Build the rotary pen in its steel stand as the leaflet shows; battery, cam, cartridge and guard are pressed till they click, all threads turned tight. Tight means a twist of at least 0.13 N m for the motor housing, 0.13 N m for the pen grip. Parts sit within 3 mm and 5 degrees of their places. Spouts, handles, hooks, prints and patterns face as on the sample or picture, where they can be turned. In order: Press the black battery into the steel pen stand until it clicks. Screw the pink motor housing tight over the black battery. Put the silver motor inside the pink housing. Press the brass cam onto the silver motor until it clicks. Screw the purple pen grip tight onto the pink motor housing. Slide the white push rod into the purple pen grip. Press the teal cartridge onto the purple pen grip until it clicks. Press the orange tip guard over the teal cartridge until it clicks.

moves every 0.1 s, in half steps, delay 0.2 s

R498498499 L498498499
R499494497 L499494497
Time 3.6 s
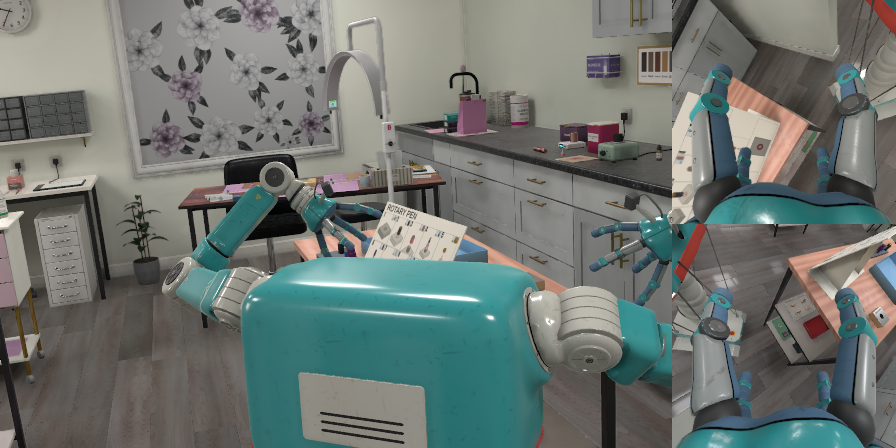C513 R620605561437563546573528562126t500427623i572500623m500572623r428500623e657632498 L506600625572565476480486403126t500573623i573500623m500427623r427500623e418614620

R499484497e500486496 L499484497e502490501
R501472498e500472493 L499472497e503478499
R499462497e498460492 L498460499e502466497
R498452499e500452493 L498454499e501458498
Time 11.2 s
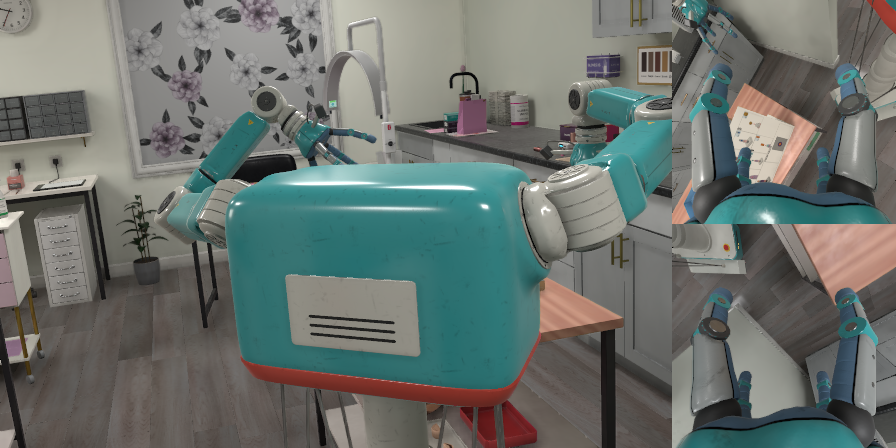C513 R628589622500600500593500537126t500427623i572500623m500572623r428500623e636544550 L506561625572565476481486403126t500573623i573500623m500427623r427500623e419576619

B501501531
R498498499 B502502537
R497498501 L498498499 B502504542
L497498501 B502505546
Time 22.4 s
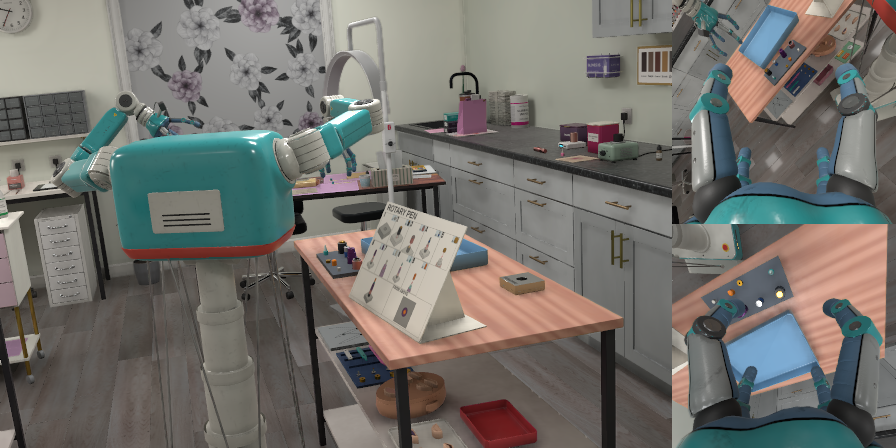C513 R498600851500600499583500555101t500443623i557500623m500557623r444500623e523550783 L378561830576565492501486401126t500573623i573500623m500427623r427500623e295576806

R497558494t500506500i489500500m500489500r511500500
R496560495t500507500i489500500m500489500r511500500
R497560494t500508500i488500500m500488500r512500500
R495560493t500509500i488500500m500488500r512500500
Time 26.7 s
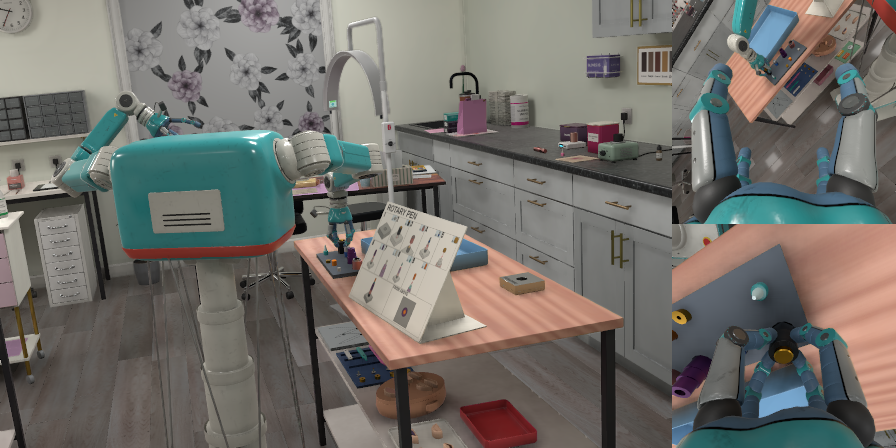C513 R496655849500600500583500555025t500481622i518500622m500519623r481500622e520578784 L378561830576565492501486401126t500573623i573500623m500427623r427500623e295576806

R548436449500512500500t500523486i466500475m500466474r534500475
R567464430500516500500t500525483i463500471m500463470r537500471
R577486422499520502500t500527482i462500468m500462468r538500469
R578496420499522502500
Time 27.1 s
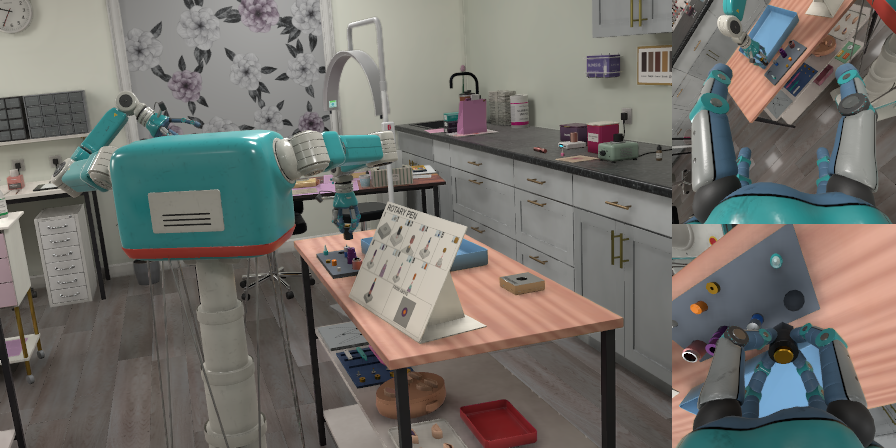C513 R505643839500600500587500549024t500481622i518500622m500518622r481500622e534570775 L378561830576565492501486401126t500573623i573500623m500427623r427500623e295576806

R576498419500520500500
R578498420498520499500
R578498420500522500500
R577498422500522500500
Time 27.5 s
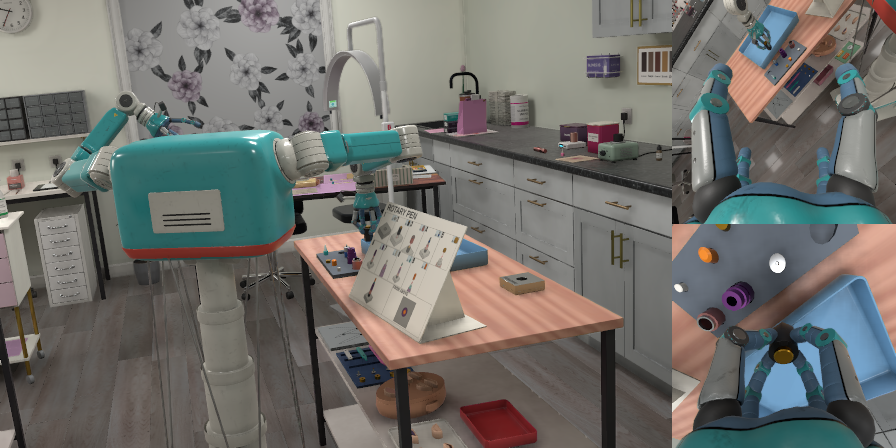C513 R522643822500600500594500535024t500481621i518500622m500518622r481500622e548566758 L378561830576565492501486401126t500573623i573500623m500427623r427500623e295576806

R577498422500520500500
R577498422497520501500
R578498420497520501500e522468425
R577498422500520500500
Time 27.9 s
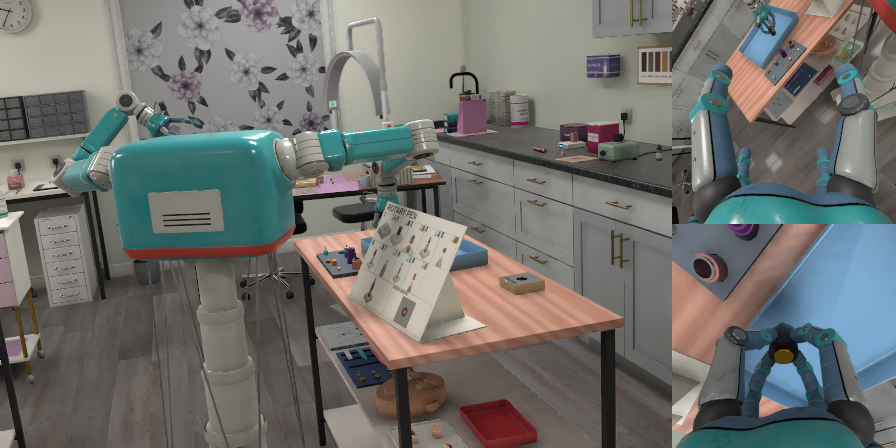C513 R537643807500600500598500522024t500481621i518500622m500518622r481500622e555563745 L378561830576565492501486401126t500573623i573500623m500427623r427500623e295576806

R579496423500522500500
R578498420500522500500
R580498421500520500500m500461467r539500468
R578498420500520500500
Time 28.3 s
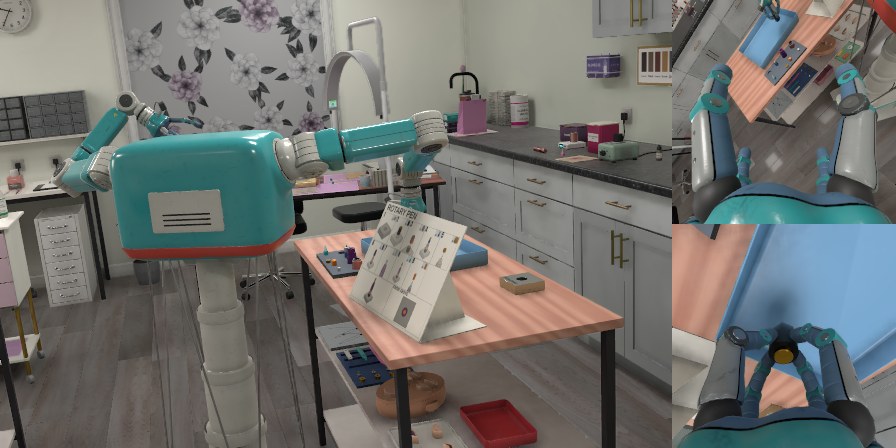C513 R555643789500600500600500504024t500481621i518500622m500518622r481500622e559555724 L378561830576565492501486401126t500573623i573500623m500427623r427500623e295576806

R577498422500522500500
R577498422498522499500
R580498421499520497500
R580498421501520498500
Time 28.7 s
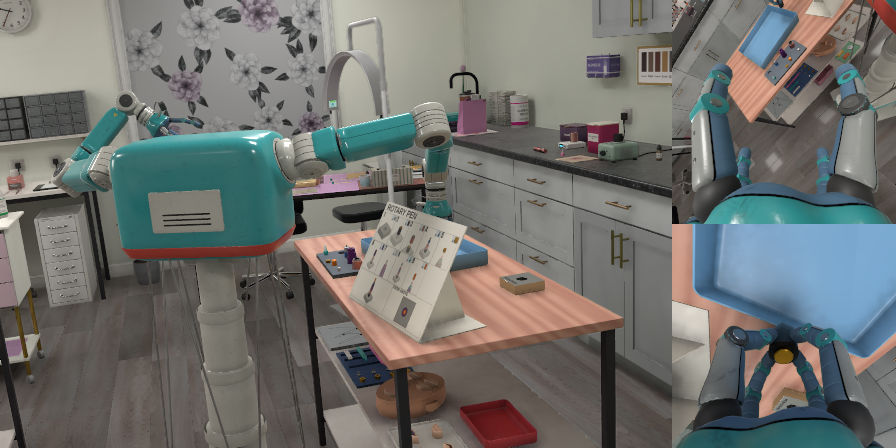C513 R572643772499600499599501488024t500481621i518500622m500518622r481500622e559550712 L378561830576565492501486401126t500573623i573500623m500427623r427500623e295576806

R578498420500520500500
R578498420500520500500
R579498423500520500500
R579498423500522500500
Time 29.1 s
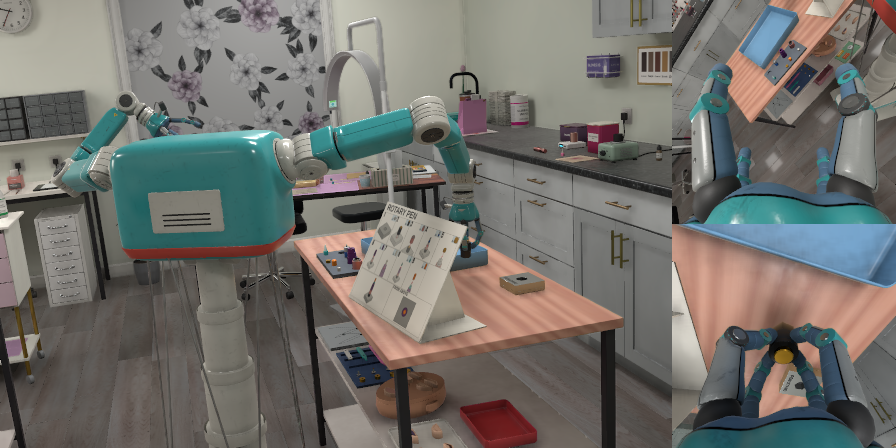C513 R587643757500600500597500475024t500481621i518500622m500518622r481500622e558547707 L378561830576565492501486401126t500573623i573500623m500427623r427500623e295576806

R577498422500522500500
R577500422499520497500
R576508424499520497500
R567518430500520500500
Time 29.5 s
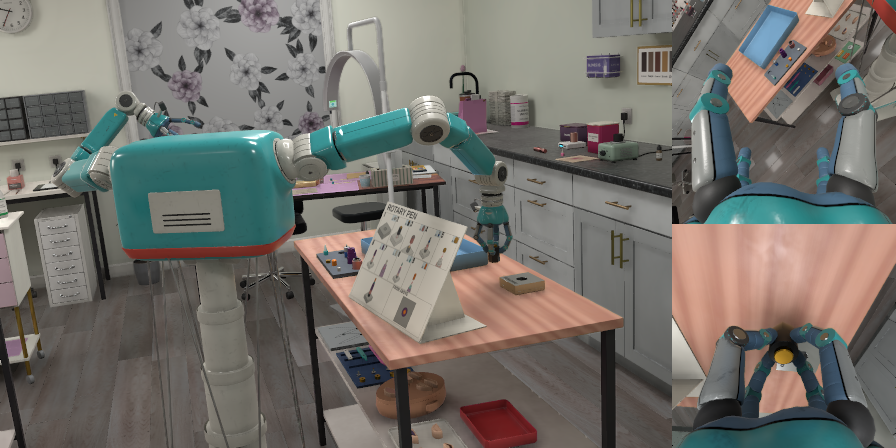C513 R606644738500600500591500459024t500481621i518500622m500518622r481500622e558547704 L378561830576565492501486401126t500573623i573500623m500427623r427500623e295576806

R546526452500516500500
R523526476500510500500
R508514491
R502502497498502499500
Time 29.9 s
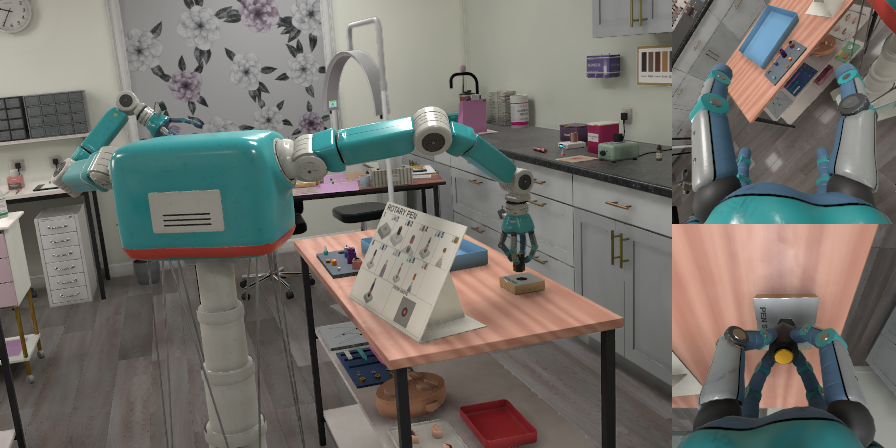C513 R616649728500600500586500448024t500481621i518500622m500518622r481500622e559555707 L378561830576565492501486401126t500573623i573500623m500427623r427500623e295576806

hold
hold
hold
hold
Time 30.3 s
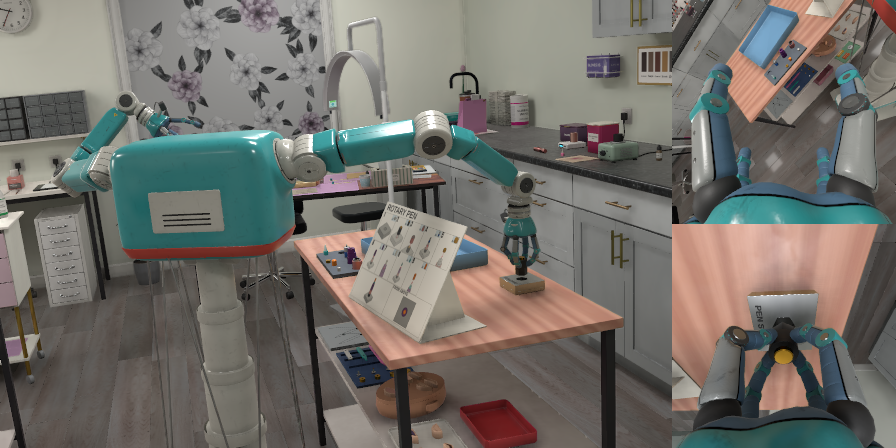C513 R616650728500600499585500448024t500481621i518500622m500518622r481500622e559556707 L378561830576565492501486401126t500573623i573500623m500427623r427500623e295576806

hold
R500498500
hold
hold
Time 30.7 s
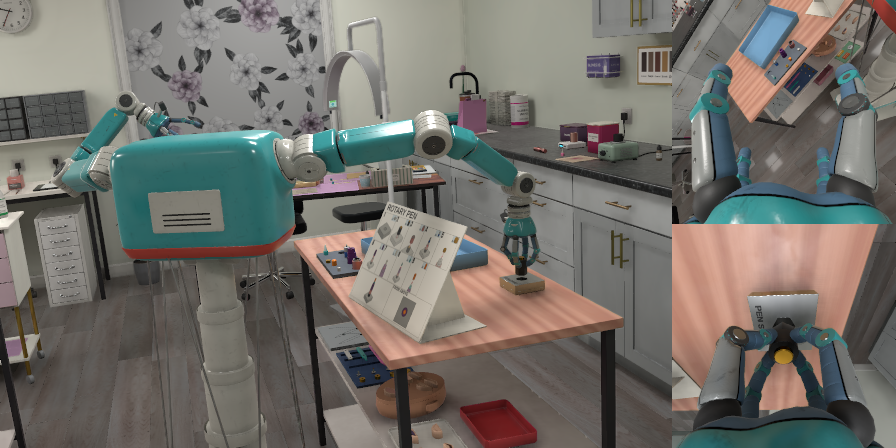C513 R616650728500600499585500448024t500481621i518500622m500518622r481500622e559556707 L378561830576565492501486401126t500573623i573500623m500427623r427500623e295576806

hold
R500498500502488501500
R500500500500474500500
R500500500500468500500
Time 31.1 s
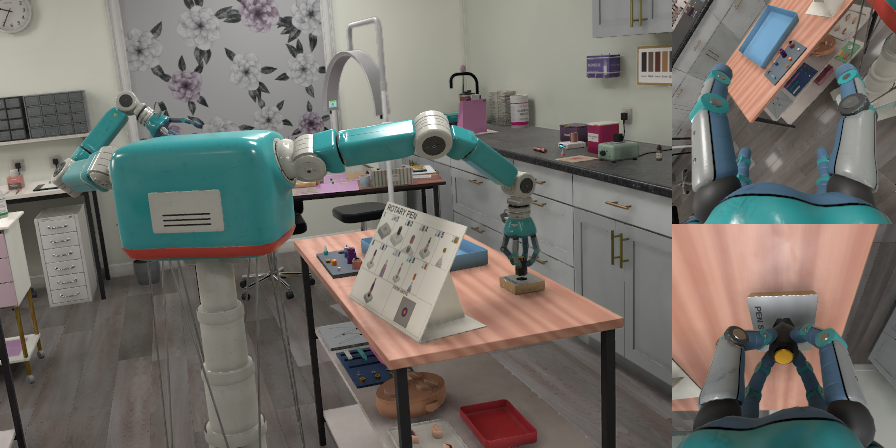C513 R616650728500600500587500450024t500481621i518500622m500518622r481500622e559556707 L378561830576565492501486401126t500573623i573500623m500427623r427500623e295576806

R499500502500468500500
R499498502500470500500
R500500500500470500500
R500500500500470500500
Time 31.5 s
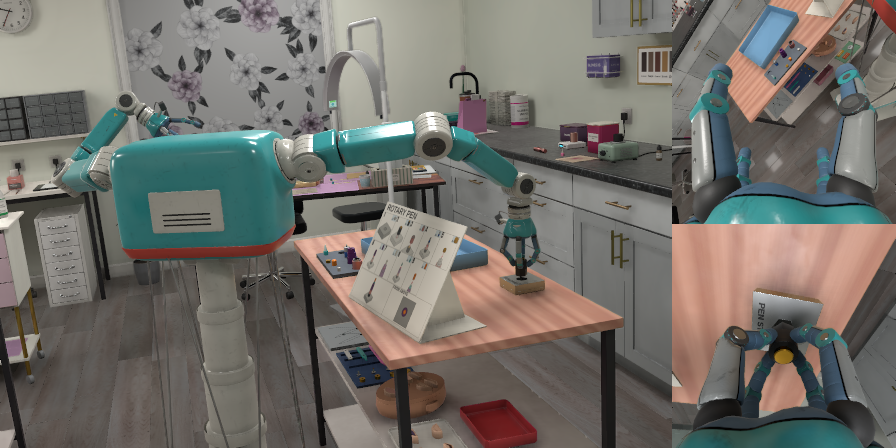C513 R616650728500600500595500469024t500481621i518500622m500518622r481500622e559557707 L378561830576565492501486401126t500573623i573500623m500427623r427500623e295576806

R500500500500472500500
R500502500500482500500
R500506500e501504510
R500508500
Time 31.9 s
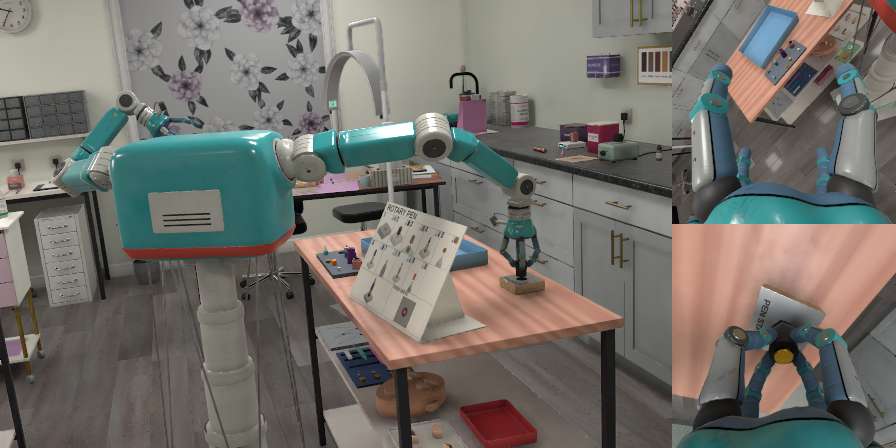C513 R616651728499600500600500490024t500481621i518500622m500518622r481500622e560558707 L378561830576565492501486401126t500573623i573500623m500427623r427500623e295576806

R500506500
R499508497
R499506497
R498506499
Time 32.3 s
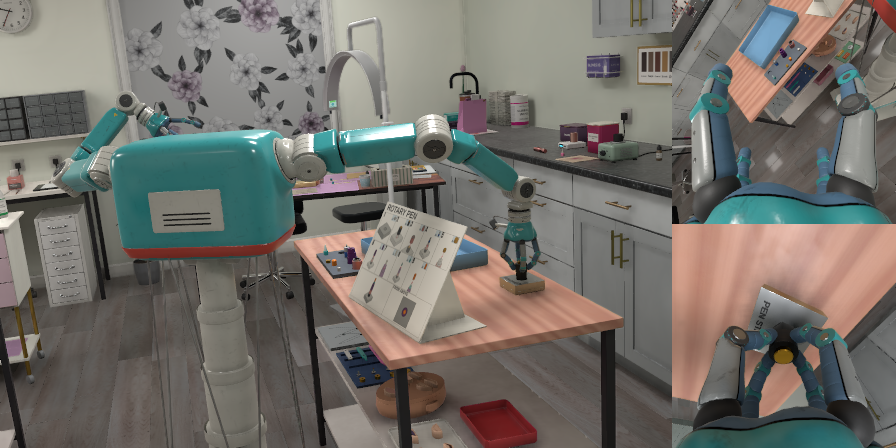C513 R616653728500600500600500491024t500481621i518500622m500518622r481500622e560559709 L378561830576565492501486401126t500573623i573500623m500427623r427500623e295576806

R500506500500500500500
hold
hold
R498500499t500527481i462500468r539500467
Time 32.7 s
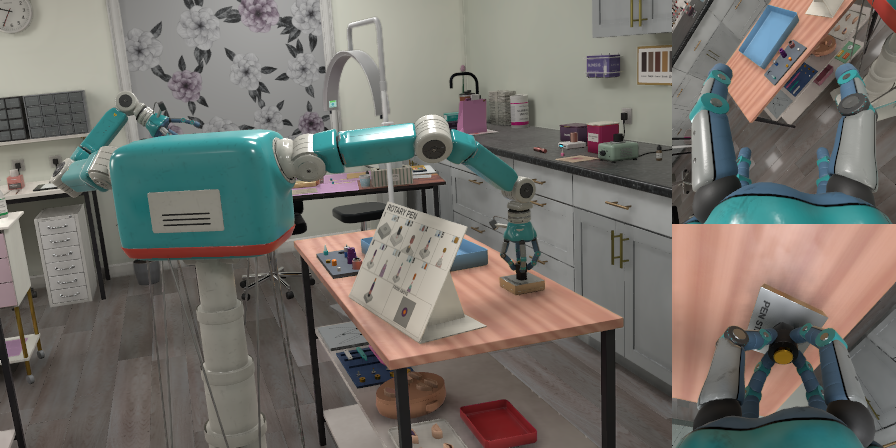C513 R616653728500600500600500491024t500481621i518500622m500518622r481500622e560559709 L378561830576565492501486401126t500573623i573500623m500427623r427500623e295576806

R498496499500498500500
R500496500500488500500
R500496500500480500500
R501498498500484500500
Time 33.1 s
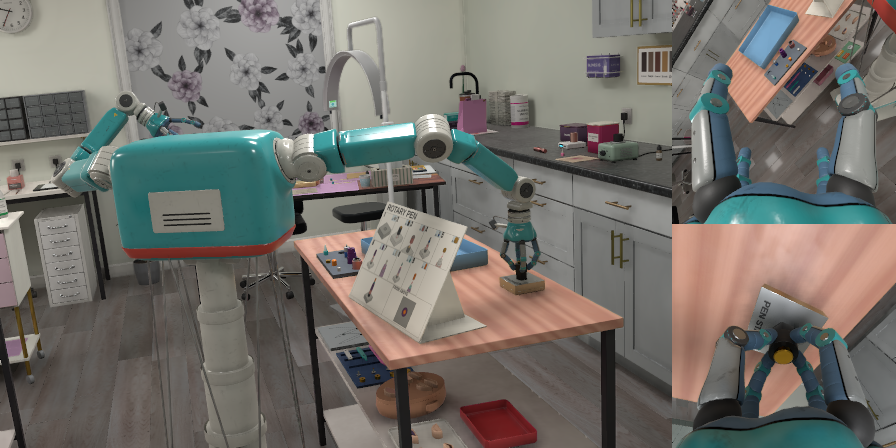C513 R616653729500600500600500494024t500481621i518500622m500518622r481500622e560558708 L378561830576565492501486401126t500573623i573500623m500427623r427500623e295576806

R501502498
R498504499
R498506499
hold
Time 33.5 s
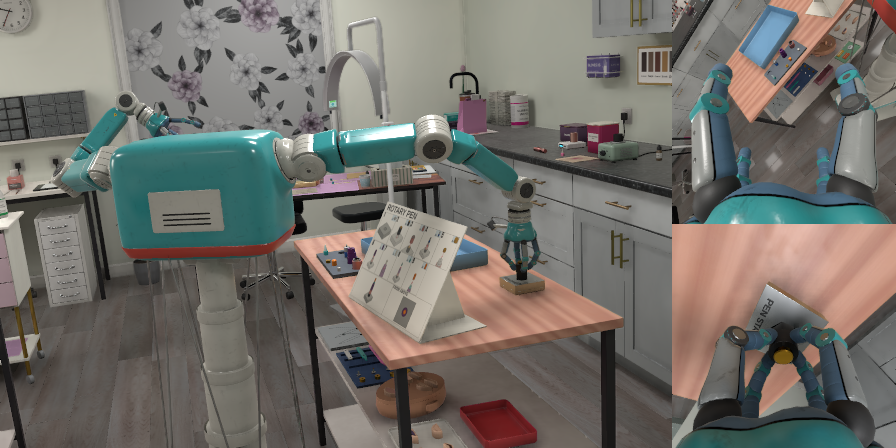C513 R616653728500600500600500502024t500481621i518500622m500518622r481500622e560559708 L378561830576565492501486401126t500573623i573500623m500427623r427500623e295576806

hold
R500500500
R498496499500504500500
R498496499500524500500
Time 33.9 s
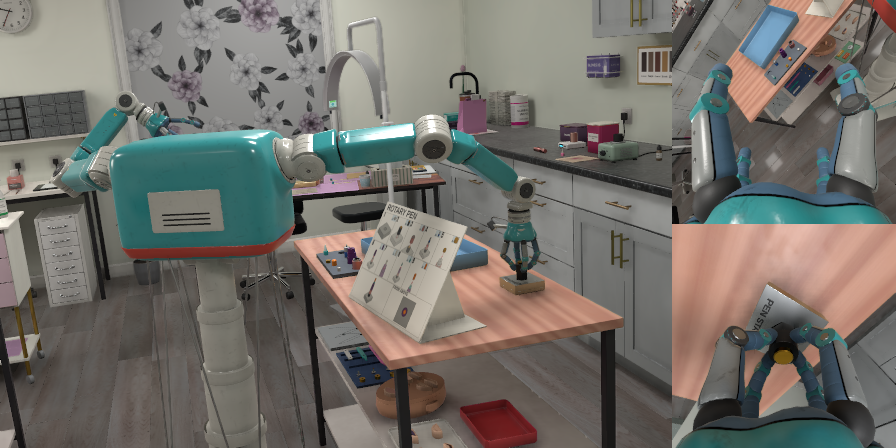C513 R616653728500600500600500502024t500481621i518500622m500518622r481500622e560559708 L378561830576565492501486401126t500573623i573500623m500427623r427500623e295576806

R498496499500540500500
R501498498500532500500
R501502498
R500504500
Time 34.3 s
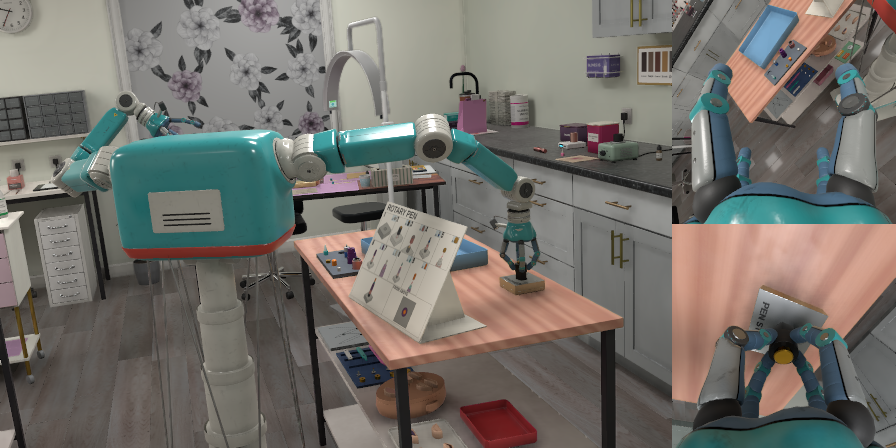C513 R616653728500600500598500481024t500481621i518500622m500518622r481500622e560558708 L378561830576565492501486401126t500573623i573500623m500427623r427500623e295576806

R500506500
hold
hold
R500500500
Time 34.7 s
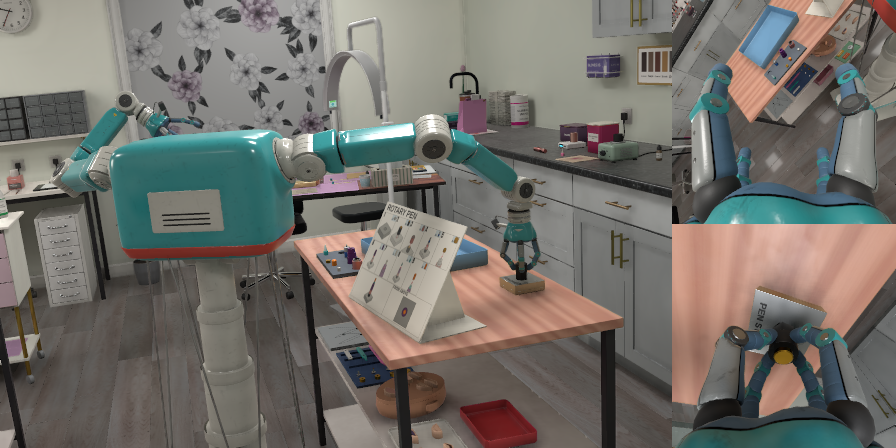C513 R616653728500600500598500480024t500481621i518500622m500518622r481500622e560559708 L378561830576565492501486401126t500573623i573500623m500427623r427500623e295576806

R498496499
R498496499
R497496498
R499498497
R499502497
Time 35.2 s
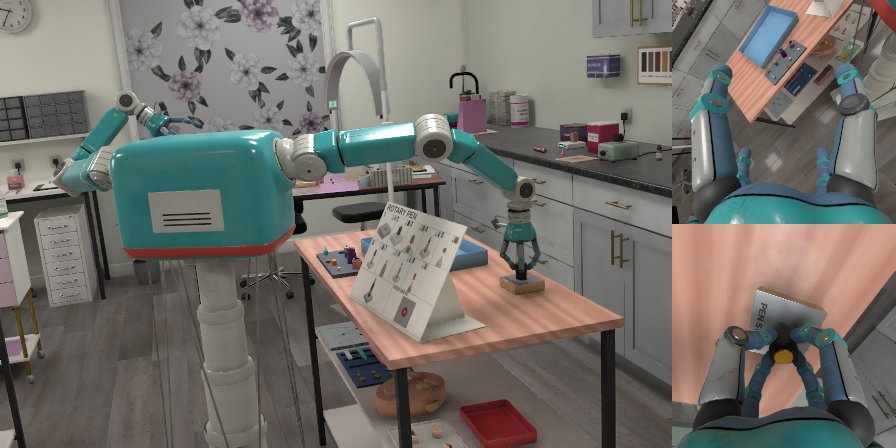C513 R616653728500600500598500481024t500481621i518500622m500518622r481500622e560558708 L378561830576565492501486401126t500573623i573500623m500427623r427500623e295576806

R498504499
R498506499
hold
hold
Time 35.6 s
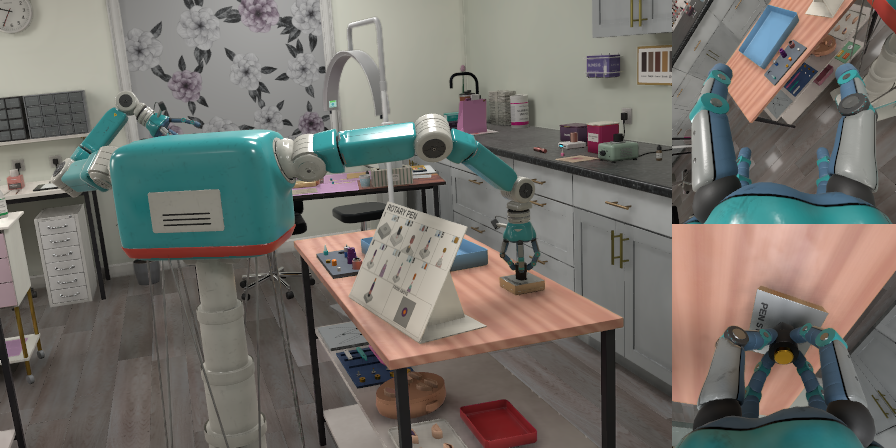C513 R616653728500600500598500480024t500481621i518500622m500518622r481500622e560558708 L378561830576565492501486401126t500573623i573500623m500427623r427500623e295576806

hold
R498508499
R498506499
R497502501
hold
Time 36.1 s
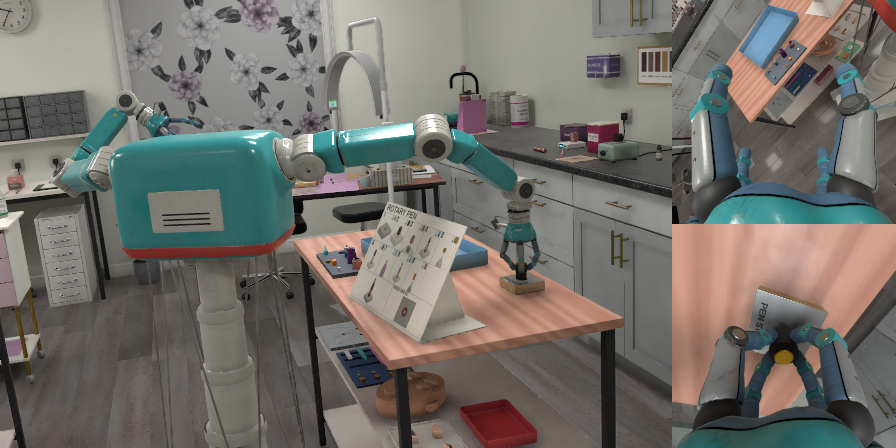C513 R616653728500600500598500480024t500482621i518500622m500518622r481500622e560558708 L378561830576565492501486401126t500573623i573500623m500427623r427500623e295576806

hold
R500500500m500460466
hold
R501498498
hold
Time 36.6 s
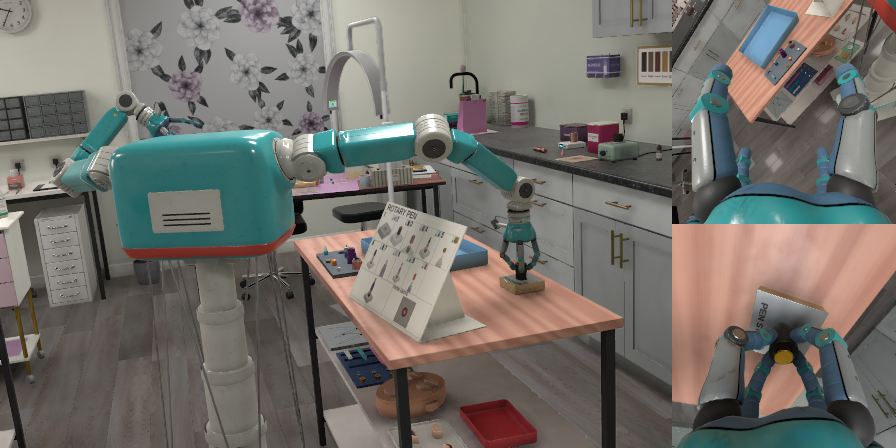C513 R616653728500600500598500481024t500481621i518500622m500518622r481500622e560558708 L378561830576565492501486401126t500573623i573500623m500427623r427500623e295576806

R501500498
R499502497
R499504497
R501504498
hold
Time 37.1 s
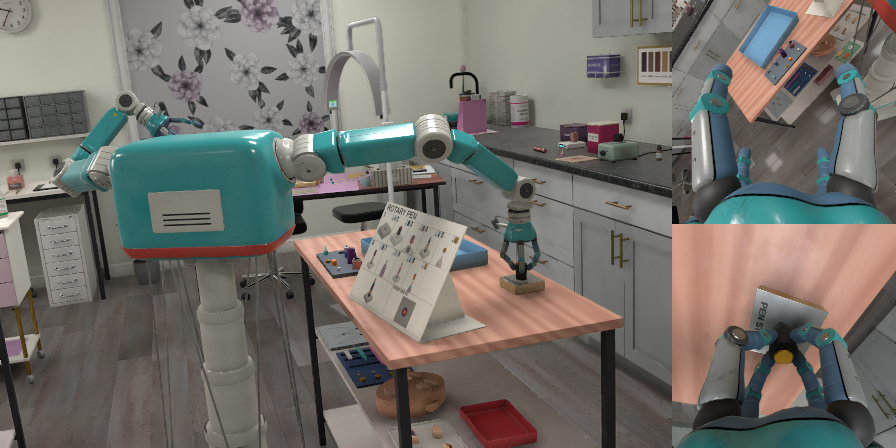C513 R616653728500600500598500481024t500481621i518500622m500518622r481500622e560558708 L378561830576565492501486401126t500573623i573500623m500427623r427500623e295576806

R498502499
R497500498
R498502496
R497500498
